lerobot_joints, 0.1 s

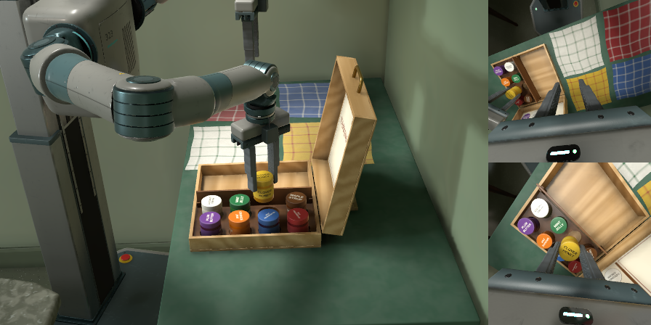R joints 102 43 -108 117 -87 77 -66, 534 -206 925, -1 0 -100, 67 74 -1, 48. L joints 122 30 -101 122 117 -81 90, 449 90 1108, 0 -1 -100, -5 100 -1, 47. Torso joints 688. Base. Camera 829 -1424 1751, -23 82 -52, 97 23 -5
{"right_j1.pos": 101.6, "right_j2.pos": 42.9, "right_j3.pos": -108.4, "right_j4.pos": 117.1, "right_j5.pos": -87.0, "right_j6.pos": 77.1, "right_j7.pos": -65.8, "right_grip.pos": 37, "left_j1.pos": 122.5, "left_j2.pos": 29.8, "left_j3.pos": -100.5, "left_j4.pos": 122.4, "left_j5.pos": 116.9, "left_j6.pos": -80.6, "left_j7.pos": 90.4, "left_grip.pos": 37, "t1.pos": 688.3, "forward.pos": 0.0, "left.pos": 0.0, "turn_left.pos": 0.0}

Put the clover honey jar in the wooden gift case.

{"right_j1.pos": 99.4, "right_j2.pos": 40.6, "right_j3.pos": -108.6, "right_j4.pos": 115.8, "right_j5.pos": -89.0, "right_j6.pos": 75.5, "right_j7.pos": -64.3, "right_grip.pos": 32, "left_j1.pos": 122.5, "left_j2.pos": 29.8, "left_j3.pos": -100.5, "left_j4.pos": 122.4, "left_j5.pos": 117.0, "left_j6.pos": -80.6, "left_j7.pos": 90.4, "left_grip.pos": 37, "t1.pos": 688.3, "forward.pos": 0.0, "left.pos": 0.1, "turn_left.pos": 0.0}
